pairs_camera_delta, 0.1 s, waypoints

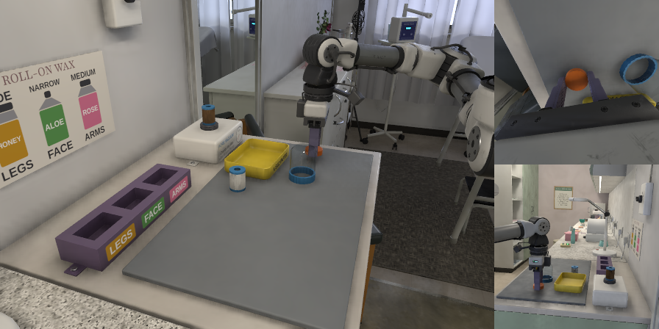R 160 -40 883, 0 90 43, -27 41 -87, 40. Base. Camera 385, 0 -90 -43

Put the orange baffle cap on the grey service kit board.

position x=+0 y=+0 z=+0 rotation rx=+0.6 ry=+0.1 rz=-0.3 grip=-10 | base forward=+0 left=-1 turn_left=+0.0
